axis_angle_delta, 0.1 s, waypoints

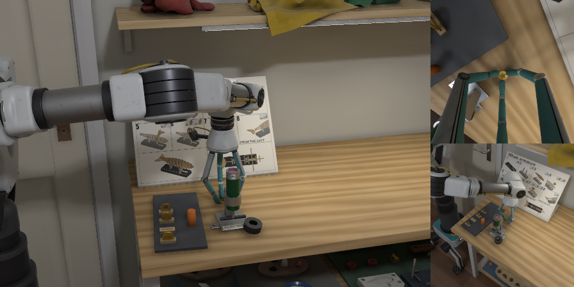R 567 52 12, 0 0 -100, 87 49 0, 19, tips 0 -15 200, 15 9 200, -14 8 200. Camera 388 -1119 639, 13 92 -37, 99 -14 -1

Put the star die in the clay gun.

position: 0.0 -0.1 0.2; rotation: 0.99 -0.02 0.14 0.3; gripper: 0.0; thumb: 0.0 0.8 -0.3; index: -0.9 -0.5 -0.3; middle: 0.8 -0.4 -0.3
